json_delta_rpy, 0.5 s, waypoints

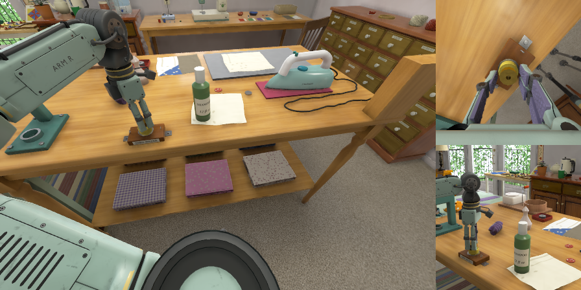R 675 194 71, -1 1 -100, -77 -63 0, 43. Base. Camera 235 -8 416, 67 -7 -74, -10 -100 0

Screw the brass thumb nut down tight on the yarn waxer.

{"arm": {"position": {"x": -0.3, "y": 0.2, "z": -0.6}, "rotation": {"roll": -0.3, "pitch": -0.2, "yaw": -0.8}, "grip": 0.02}, "base": {"forward": 0.2, "left": 0.1, "turn_left": 0.0}}
